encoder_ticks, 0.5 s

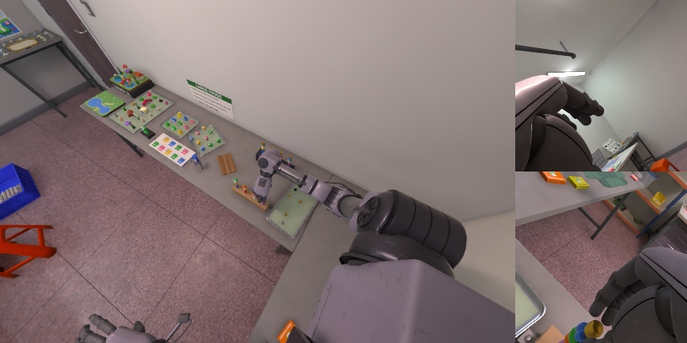R joints 0 29 93 66 -98 -97, 350 -348 164, 1 0 -100, -22 98 0, 21, tips 15 29 125, 22 65 125, 5 65 125, -11 40 66, -27 38 59. L joints -26 8 136 136 31 -134, 443 257 384, 75 26 -61, -59 -17 -79, 96, tips 15 12 123, 26 -105 124, 5 -106 125, -16 -106 122, -40 -102 103. Torso joints 666. Base. Camera 197 -55 983, 28 -42 -87, -83 -55 0
2051,2378,3106,2796,927,940,21,15,29,125,22,65,125,5,65,125,-11,40,66,-27,38,59,1756,2141,3597,3593,2406,524,96,15,12,123,26,-105,124,5,-106,125,-16,-106,122,-40,-102,103,666,0,0,2048

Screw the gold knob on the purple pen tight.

2061,2373,3096,2792,906,925,11,15,35,125,22,60,125,5,60,125,-12,40,65,-27,38,59,1756,2142,3597,3594,2406,524,96,15,12,123,26,-105,124,5,-106,125,-16,-106,122,-40,-102,103,666,0,0,2048
